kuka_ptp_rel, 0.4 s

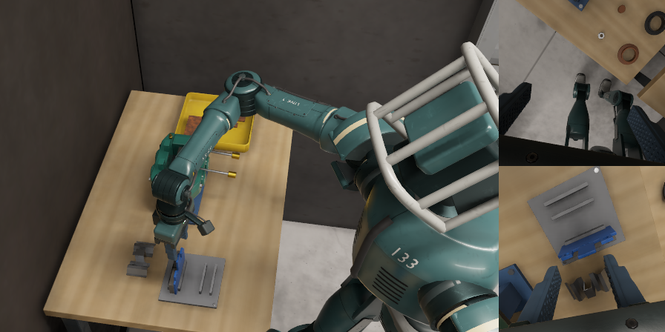R joints 78 56 -85 105 -97 87 -96, 448 -264 139, -1 0 -100, 57 82 -1, 50. L joints 105 49 -83 112 106 -103 65, 400 196 327, 0 0 -100, 0 -100 0, 110. Torso joints 429. Base. Camera 532 460 1243, -21 -62 -75, -96 28 4

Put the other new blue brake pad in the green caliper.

R: PTP_REL {A1 -0.32, A2 -1.60, A3 -0.39, A4 -0.58, A5 -0.60, A6 -0.19, A7 -5.04}
